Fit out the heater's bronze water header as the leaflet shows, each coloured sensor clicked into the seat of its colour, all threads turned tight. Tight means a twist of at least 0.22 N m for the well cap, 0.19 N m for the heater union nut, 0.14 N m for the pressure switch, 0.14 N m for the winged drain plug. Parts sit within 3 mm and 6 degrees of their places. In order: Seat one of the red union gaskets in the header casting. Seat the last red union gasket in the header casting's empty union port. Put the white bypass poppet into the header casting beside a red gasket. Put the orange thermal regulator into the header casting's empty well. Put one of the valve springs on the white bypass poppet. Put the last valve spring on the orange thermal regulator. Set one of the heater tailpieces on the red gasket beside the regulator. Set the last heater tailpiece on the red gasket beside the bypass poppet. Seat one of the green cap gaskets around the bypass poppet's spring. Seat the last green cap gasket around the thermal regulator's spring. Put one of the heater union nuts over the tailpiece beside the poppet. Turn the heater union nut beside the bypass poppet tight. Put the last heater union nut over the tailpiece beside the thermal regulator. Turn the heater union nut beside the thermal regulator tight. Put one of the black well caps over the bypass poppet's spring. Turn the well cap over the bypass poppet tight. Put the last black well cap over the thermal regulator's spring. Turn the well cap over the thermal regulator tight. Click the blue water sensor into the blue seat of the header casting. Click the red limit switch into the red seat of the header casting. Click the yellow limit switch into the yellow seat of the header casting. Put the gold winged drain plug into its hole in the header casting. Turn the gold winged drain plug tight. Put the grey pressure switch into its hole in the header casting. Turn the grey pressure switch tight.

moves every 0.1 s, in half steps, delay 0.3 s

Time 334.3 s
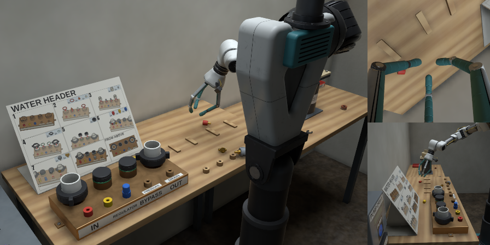C528 R515670599460591514421458544035t500476699i521512699m479512699e629584564

R509516524454612491500
R507516525457612488500
R509516524461612486500
R509516524464614483500e449514511
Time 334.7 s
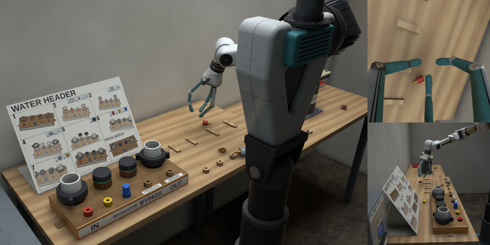C528 R517674604471595507470484594035t500476699i521512699m479512699e621587565

R509514524466614483500
R509516524469616480500
R507516525472616477500
R507516523474616476500
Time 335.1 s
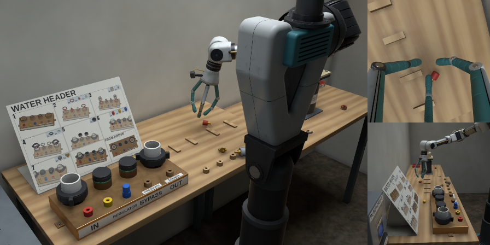C528 R519677607479598501524504597035t500476699i521512699m479512699e616589566

R507516525478616473500
R509516524481616472500e430512504
R509516522485614469500e426508503
R509516522489608470500e426506503
